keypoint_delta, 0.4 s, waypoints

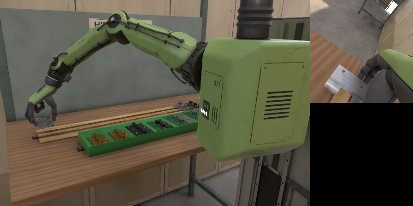R -419 349 888, 8 100 3, -86 9 -50, 49, tips 14 15 124, 24 79 126, 6 79 125, -10 43 56. Base. Camera 431, 1 29 96, 100 -2 0

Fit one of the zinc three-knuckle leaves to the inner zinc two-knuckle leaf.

R500500500487501493512498507t502514498i500493498m500492498r500499501 B451500502
